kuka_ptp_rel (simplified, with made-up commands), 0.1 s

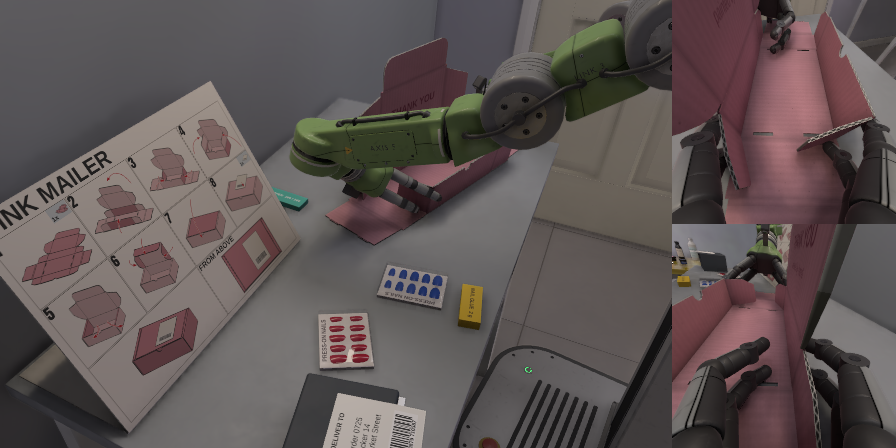R joints 26 -7 36 31 105 -108 -6, 448 -112 32, 27 92 -30, 96 -23 15, 30, tips 18 -23 147, 18 23 147, -18 23 146, -18 -23 147. L joints 12 -3 43 32 85 -118 12, 442 97 31, -15 -75 -64, -98 19 0, 126, tips 18 90 139, 18 -70 149, -18 -61 146, -18 56 148. Torso joints 782. Base. Camera 33 893 612, 45 -66 -60, -83 -56 0

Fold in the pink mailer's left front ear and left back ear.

R: GRIP(28.1)
